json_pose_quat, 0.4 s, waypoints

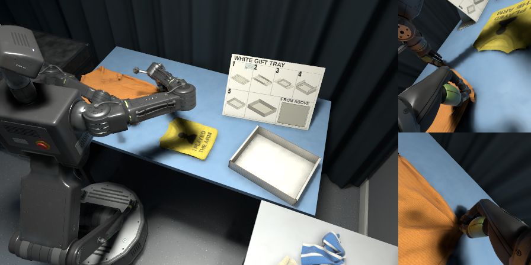R 553 -269 831, -1 0 -100, 100 0 -1, 0, tips 14 40 125, 22 52 126, 2 51 126, -12 47 122, -27 49 109. L 311 -201 832, 4 -3 -100, -74 67 -5, 0, tips 13 -39 124, 21 -46 124, 8 -52 127, -12 -47 122, -27 -49 110. Base. Camera -549 -674 1892, 62 11 -78, 20 -98 1
{"right": {"position": [0.553, -0.269, 0.831], "rotation": [0.003, -0.706, -0.708, 0.005], "gripper": 0.000, "thumb": [0.014, 0.040, 0.125], "index": [0.022, 0.052, 0.126], "middle": [0.002, 0.051, 0.126], "ring": [-0.012, 0.047, 0.122], "little": [-0.027, 0.049, 0.109]}, "left": {"position": [0.311, -0.201, 0.832], "rotation": [0.011, -0.406, 0.914, -0.021], "gripper": 0.000, "thumb": [0.013, -0.039, 0.124], "index": [0.021, -0.046, 0.124], "middle": [0.008, -0.052, 0.127], "ring": [-0.012, -0.047, 0.122], "little": [-0.027, -0.049, 0.110]}, "base": [0.000, 0.000, 0.000]}

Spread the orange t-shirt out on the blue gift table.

{"right": {"position": [0.556, -0.295, 0.831], "rotation": [0.004, -0.680, -0.733, 0.005], "gripper": 0.001, "thumb": [0.020, 0.077, 0.104], "index": [0.018, 0.028, 0.115], "middle": [0.005, 0.040, 0.120], "ring": [-0.012, 0.048, 0.122], "little": [-0.027, 0.050, 0.109]}, "left": {"position": [0.307, -0.238, 0.832], "rotation": [0.019, -0.371, 0.927, -0.042], "thumb": [0.020, -0.076, 0.105], "index": [0.018, -0.028, 0.115], "middle": [0.005, -0.039, 0.120]}}
